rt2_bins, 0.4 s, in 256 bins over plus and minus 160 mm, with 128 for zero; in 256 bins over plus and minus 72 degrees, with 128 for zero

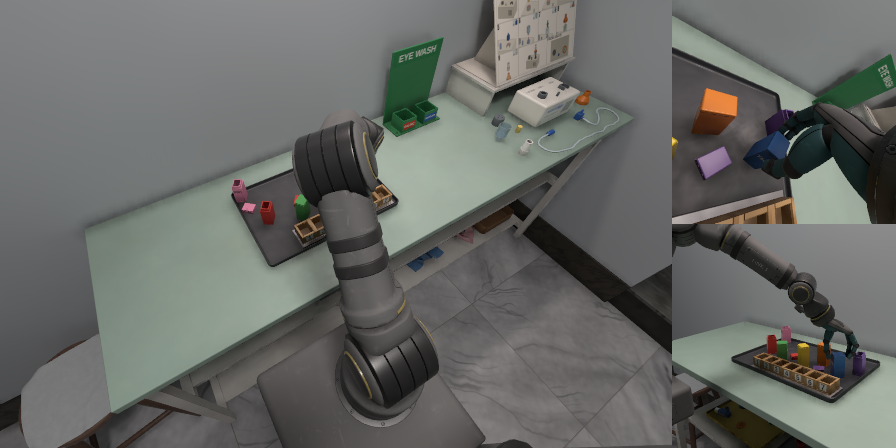R 524 -265 71, 0 0 -100, 80 -60 -1, 42, tips 13 12 104, 18 67 105, 3 67 105. Base. Camera 3 120 666, 51 -31 -80, -52 -86 0

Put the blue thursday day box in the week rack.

0 128 128 127 128 128 128 162 129 133 128 128 122 128 128 122 128 128 128 128
